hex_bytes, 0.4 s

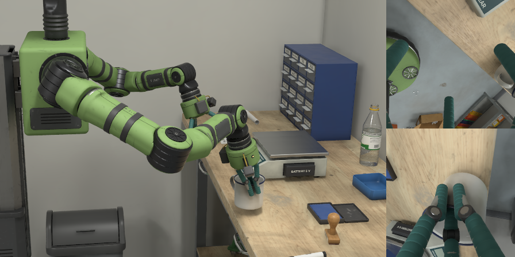R 179 704 1637, 30 95 11, -77 31 -56, 9. L 59 669 1935, 36 91 -19, 92 -38 -7, 102. Camera 790, 1 31 95, 100 -2 0

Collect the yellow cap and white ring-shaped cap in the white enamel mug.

8E17EB9267F780C7F9FFF803803803800800800016
